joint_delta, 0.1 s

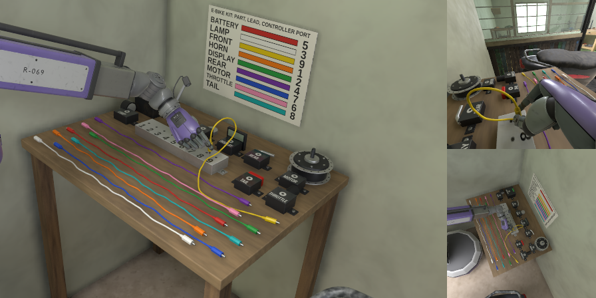R joints -8 70 98 -57 -69 156, 683 -78 81, 62 -24 -75, -37 -93 0, 0, tips 14 38 122, 16 61 122, 7 32 70, -8 28 64, -17 30 56. Torso joints 697. Base. Camera -42 -892 663, 61 63 -48, 75 -66 9

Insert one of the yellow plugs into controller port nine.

R499497503499501503501t501508497i501492498m500500500r500500498l501500501 B500500500
